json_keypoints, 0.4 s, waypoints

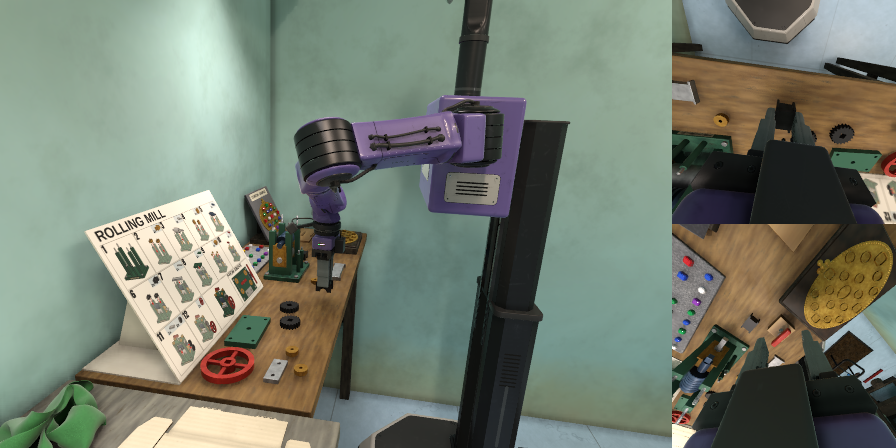R 442 -288 152, 1 0 -100, -62 -78 -1, 50. L 360 98 65, 0 0 -100, 7 100 0, 26. Base. Camera 214 1000 452, 13 -96 -25, -99 -15 4
{"right": {"points": [441.5, -289.0, 271.6, 463.8, -261.3, 151.9, 420.4, -315.6, 151.4]}, "left": {"points": [360.0, 97.2, 185.3, 361.6, 120.6, 65.4, 358.4, 74.9, 65.1]}, "base": [0.0, 0.0, 0.000]}

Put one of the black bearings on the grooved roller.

{"right": {"points": [441.5, -289.3, 271.3, 463.8, -261.6, 151.6, 420.4, -315.9, 151.1]}, "left": {"points": [423.1, 84.1, 284.7, 423.6, 101.4, 164.9, 421.8, 68.9, 164.6]}}
